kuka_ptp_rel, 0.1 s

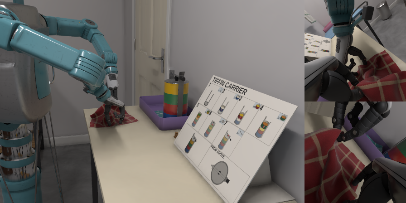R joints 76 14 -110 102 24 -63 86, 420 36 795, -1 0 -100, 90 44 -1, 23, tips 15 20 124, 15 73 125, 6 43 73. L joints 96 51 -120 115 85 -26 -15, 405 142 856, 0 1 -100, -26 96 1, 0, tips 16 -40 123, 19 -54 124, 7 -45 63. Torso joints 309. Base. Camera 436 -1185 1232, 12 96 -27, 99 -12 2

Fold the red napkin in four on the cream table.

R: GRIP(16.9)
R: SET_thumb({thumb_x 0.5, thumb_y 7.6, thumb_z -1.2})
R: SET_index({index_x 0.8, index_y -6.6, index_z -0.9})
L: PTP_REL {A1 0.00, A2 -0.01, A3 0.01, A4 -0.03, A5 0.06, A6 -0.01, A7 -0.05}
